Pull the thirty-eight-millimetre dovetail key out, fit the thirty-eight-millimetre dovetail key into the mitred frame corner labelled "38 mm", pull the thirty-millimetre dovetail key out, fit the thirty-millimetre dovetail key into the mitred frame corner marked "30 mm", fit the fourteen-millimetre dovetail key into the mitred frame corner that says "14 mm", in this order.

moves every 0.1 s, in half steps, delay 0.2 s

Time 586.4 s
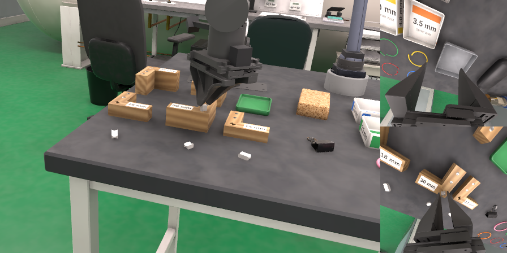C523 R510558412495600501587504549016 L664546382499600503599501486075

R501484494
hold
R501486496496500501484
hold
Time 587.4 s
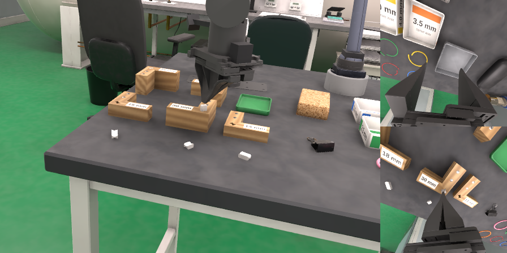C523 R510558412495600500587504549000 L664546382499600503599501486075

R506546509507498495500
R510552512509498494500
R511560514512500492500
R513562515
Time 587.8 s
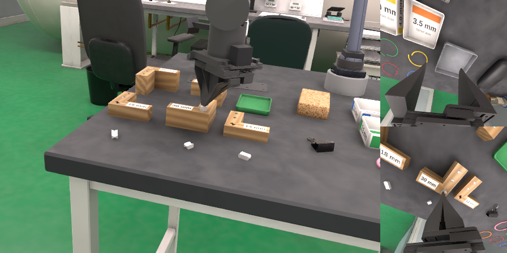C523 R510559411496600499587504550000 L664546382499600503599501486075

R515562515512500490500
R513558515512500490500
R517558516
R517558518
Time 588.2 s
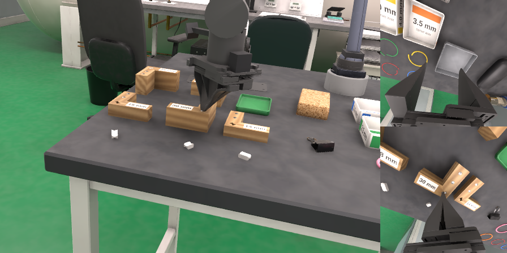C523 R511562411496600499587504550000 L664546382499600503599501486075

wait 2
R506504501500510498521
R497456485488522508500
R496442471472546517500
R492442449453568523500
R491454441440580523500
R491468443437582518500
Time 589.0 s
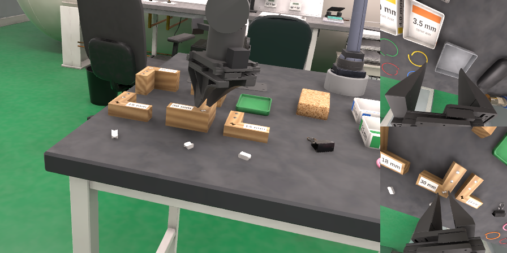C523 R510559411490600498592510537021 L664546382499600503599501486075

R491490453438582512500
R492506460440580507500
R491516464440574503500
R491522464443564501500
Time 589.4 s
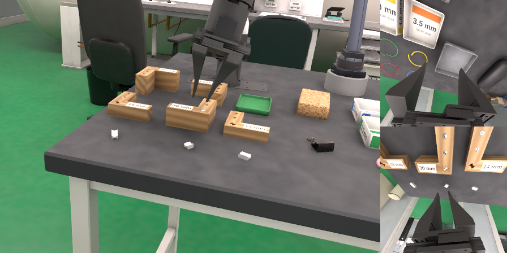C523 R508553401470591471594525479021 L664546382499600503599501486075

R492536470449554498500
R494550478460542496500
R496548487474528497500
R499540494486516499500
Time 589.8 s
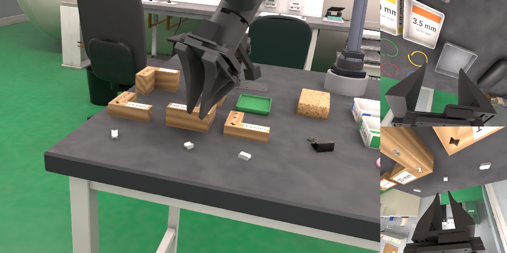C523 R506558394454578458575509435021 L664546382499600503599501486075

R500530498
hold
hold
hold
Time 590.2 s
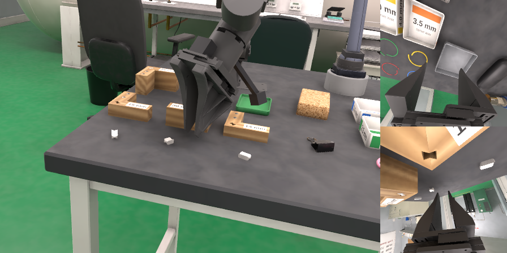C523 R505564392449573454566499425021 L664546382499600503599501486075

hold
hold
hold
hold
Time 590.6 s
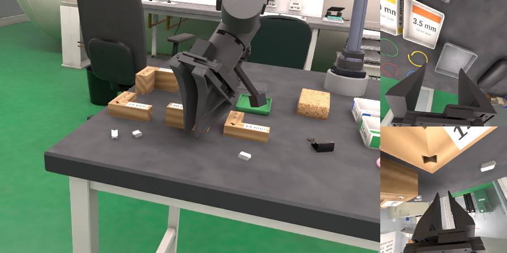C523 R505565392449573454566499425021 L664546382499600503599501486075

R480484506502500498500
R458462508505498495500
R429464519512494490500
R406480524514494489500
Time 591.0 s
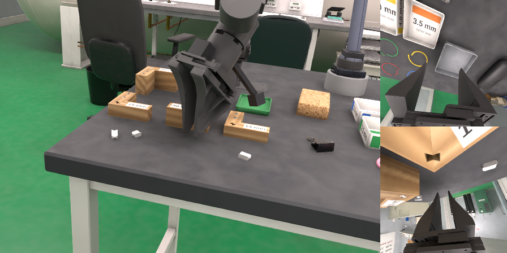C523 R503564393450574456566500425021 L664546382499600503599501486075

R400496523510494490500
R413510516505494493500
R446528516505494495500
R470538519505496495500
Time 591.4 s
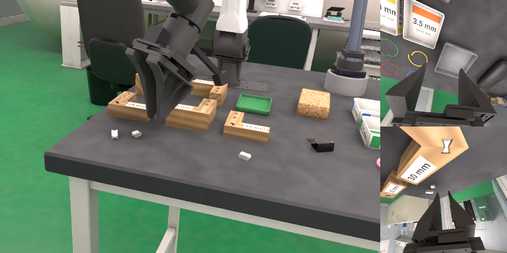C523 R487562397456581460569501427021 L664546382499600503599501486075

R487530514
R498522510
hold
hold
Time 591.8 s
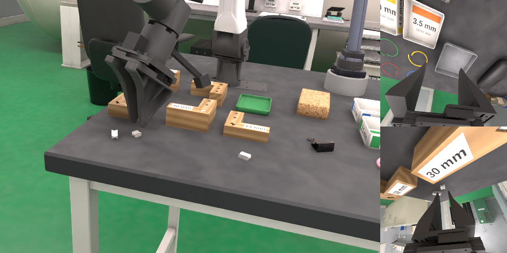C523 R482565399459582460570501429021 L664546382499600503599501486075

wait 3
R501522506
R503530507
R503532507504500499500
R501524506
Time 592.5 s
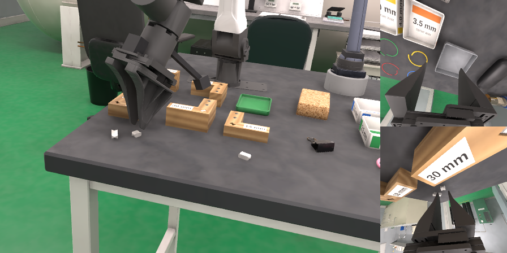C523 R482567400459582461570501429021 L664546382499600503599501486075

R499520504
R504516503500500498500
R501516504
hold
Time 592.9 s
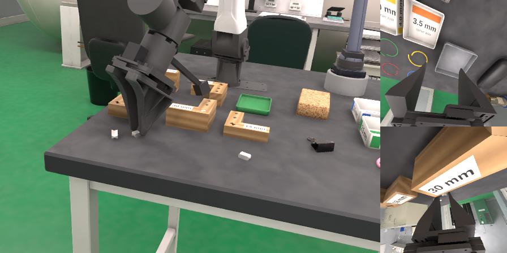C523 R482569400459582461570501429021 L664546382499600503599501486075

hold
R503514505502500498488
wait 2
R501514504502500498497
hold
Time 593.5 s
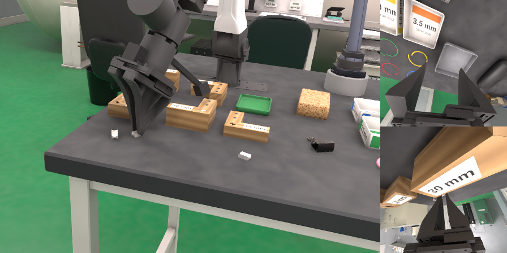C523 R482569400459582461570501429009 L664546382499600503599501486075

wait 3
R499474506502500500500
R496436511508498502500
R496404540528492501500
R497394569551484502500
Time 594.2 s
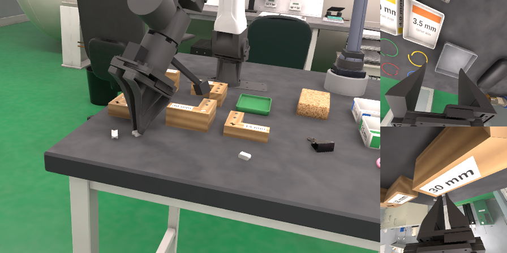C523 R482568401460583463570502429009 L664546382499600503599501486075

R503412598572476498500
R509440620587468491500
R511468631595464484500
R510482634598462480500
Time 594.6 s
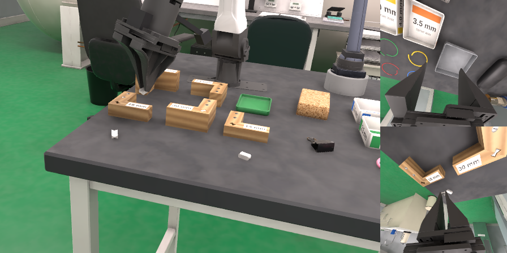C523 R484552415464593491578525443009 L664546382499600503599501486075

R511488641597462474500
R510494638594462469500
R512502629586462466500
R512510618578466464500
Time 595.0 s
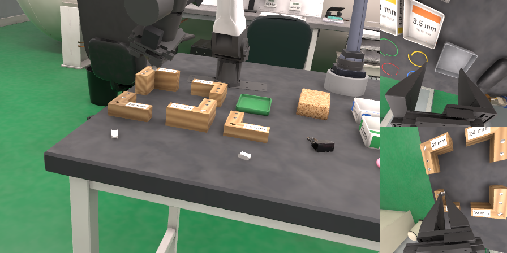C523 R486549441474588541592535484009 L664546382499600503599501486075

R508516597565472468500
R505522576552476473500
R504524552536484481500
R502524533523490488500
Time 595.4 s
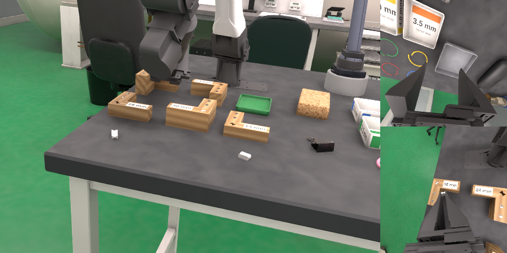C523 R488552460478567571598515516009 L664546382499600503599501486075

R499516516
R498508510
R499504506504498499500
hold
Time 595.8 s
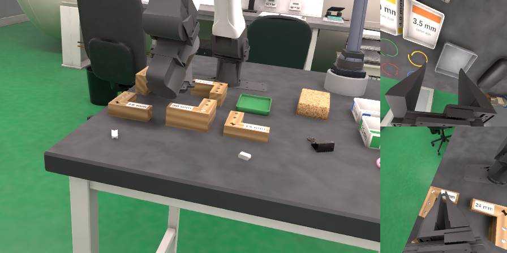C523 R489555466478559578597506522009 L664546382499600503599501486075

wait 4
R500508502502498500500
R500512500502496502500
R500514502
R500512502504498503500
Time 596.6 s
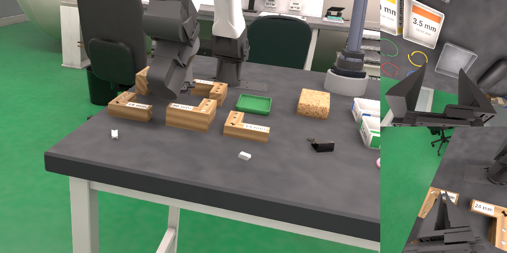C523 R489555466478559578597506523009 L664546382499600503599501486075

hold
hold
hold
R498506500500498502512
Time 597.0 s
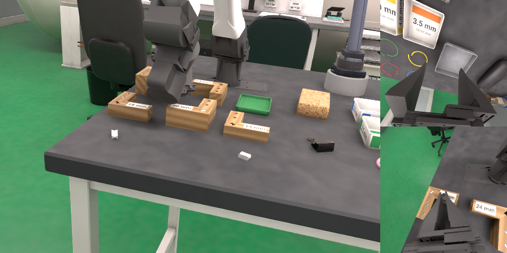C523 R489556466477558579597506523009 L664546382499600503599501486075

hold
hold
R500504500
R500502502492500498500
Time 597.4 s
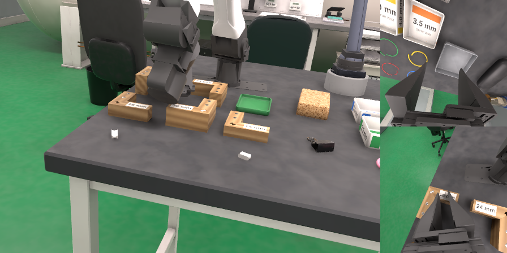C523 R489557466477558578597507523021 L664546382499600503599501486075

R501498504475502493500
R503496505449502488500
R501496504428502484500
R499500504420502482500
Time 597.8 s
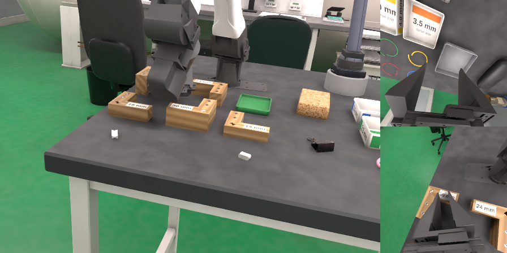C523 R489557466479562576597506523021 L664546382499600503599501486075

R501506504422500481500
R503510505432498483500
R504508503442498485500
R502506502453498489500
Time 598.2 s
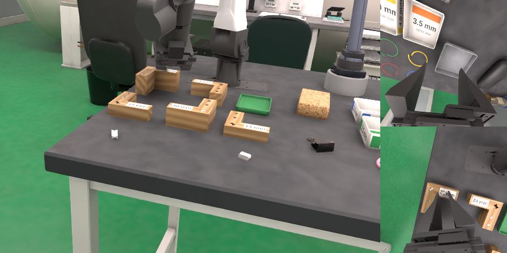C523 R489556467488591539598505519021 L664546382499600503599501486075

R502506502465500493500
R502506502476500495500
hold
hold
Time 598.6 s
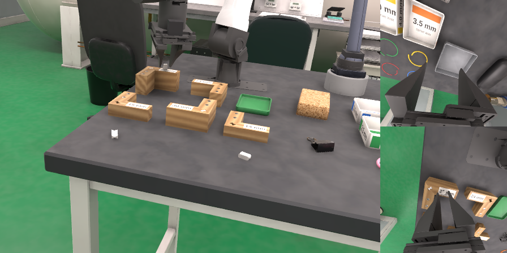C523 R489557467495600508598504518021 L664546382499600503599501486075

hold
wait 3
R502502502498500500488
hold
hold
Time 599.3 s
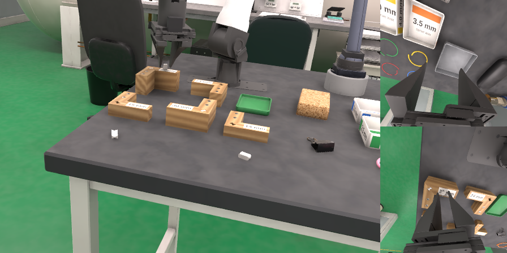C523 R489557467496600504598503518021 L664546382499600503599501486075

R502504500500500500497
hold
hold
hold
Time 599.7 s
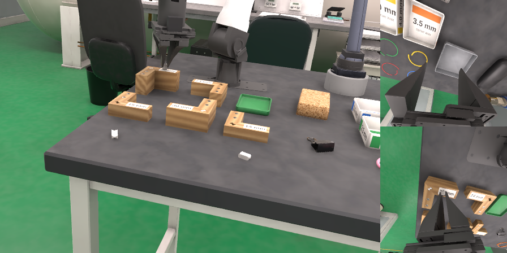C523 R489557467496600503598503518009 L664546382499600503599501486075

hold
R507482485500486500500
R515462464500470500500
R532454431498442500500
R545460403498418500500
R559474383498402500500
R563484378498398500500
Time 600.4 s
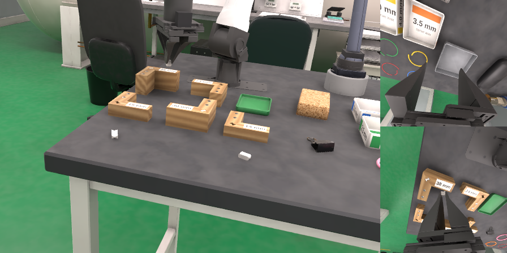C523 R492553462497600504594502535009 L664546382499600503599501486075

R568492381500398498500
R572496384500398498500
R571502386500396498500
R567508389500398500500
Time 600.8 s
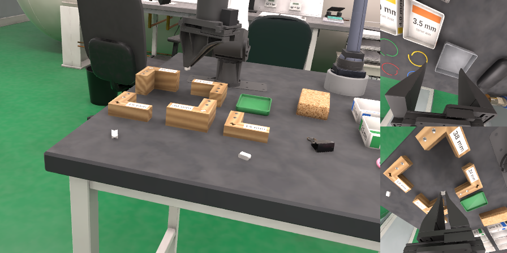C523 R503550440496600500554502584009 L664546382499600503599501486075

R563518394500404500500
R560528400500410500500
R553536415502424498500
R542542433502440498500
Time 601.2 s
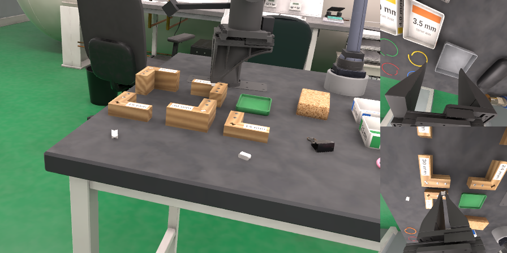C523 R515551421496600499493501600009 L664546382499600503599501486075

R526546458502462498500
R516544479502478500500
R509532494
hold
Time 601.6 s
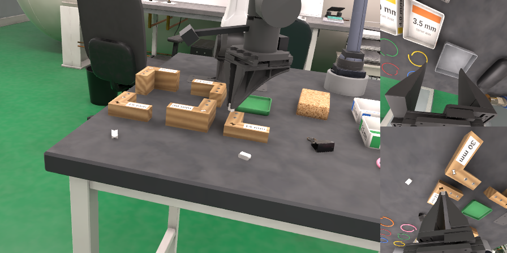C523 R523559409497600499454499589009 L664546382499600503599501486075

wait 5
R501506506
R498502508504500501500
hold
R501500506
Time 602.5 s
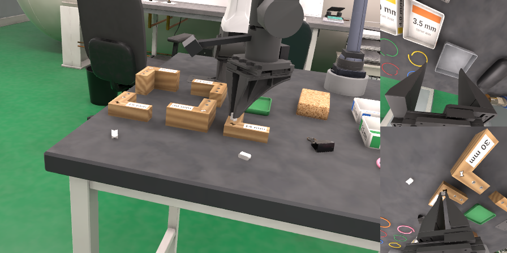C523 R523561408497600499451500587009 L664546382499600503599501486075

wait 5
R500500498500500500500
R499500494498500500500
hold
hold
hold
hold
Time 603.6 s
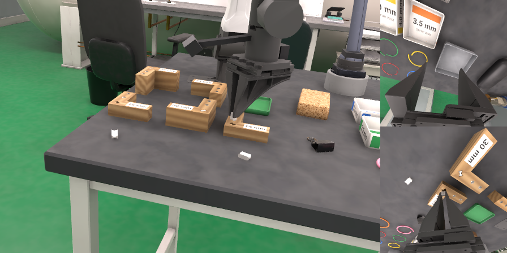C523 R523561408497600499452499588009 L664546382499600503599501486075

hold
hold
hold
hold
hold
R499500494
hold
R501500494
hold
hold
R499500494498500500500
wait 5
R500512500504500501500
R499520504508500500500
R499522506508500500500
R499518504506500499500
R500512502504500501500
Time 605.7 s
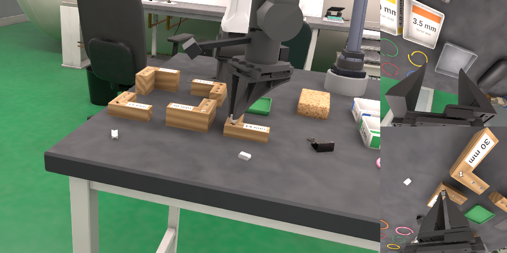C523 R523563408497600501452497588009 L664546382499600503599501486075

R499510504
hold
R499508504
R499508504504500501507
hold
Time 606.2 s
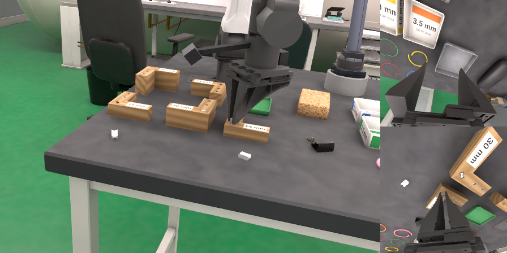C523 R523564408497600503452496587009 L664546382499600503599501486075

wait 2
R500504502502500500500
R500492502498500502500
R498480502493502503500
R497476504491502502500
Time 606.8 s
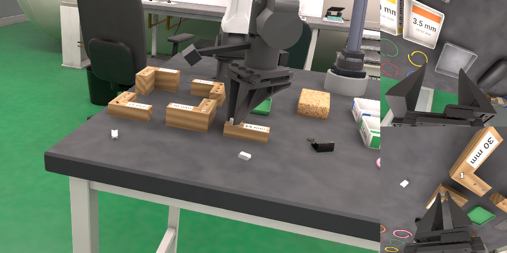C523 R523565408497600503451496587016 L664546382499600503599501486075

R498480508
hold
R501494506500500502500
hold
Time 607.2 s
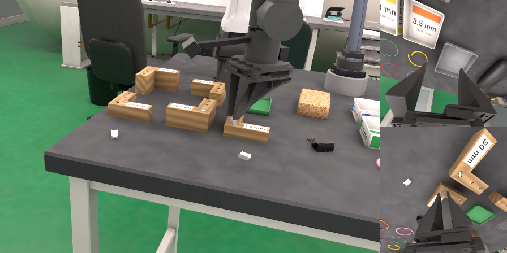C523 R523562408496600500452498588016 L664546382499600503599501486075

hold
R499496506500500502484
hold
R499498506
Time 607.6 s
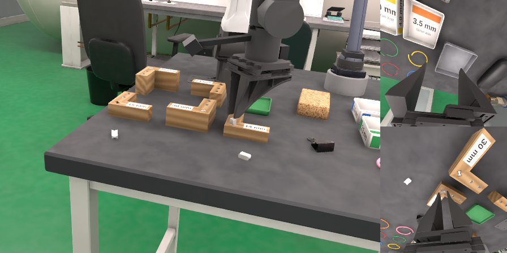C523 R523561409496600499452499588016 L664546382499600503599501486075

hold
R499500506502500502500
R500512508504498501500
R502526511506498499500
R505538517511498498500
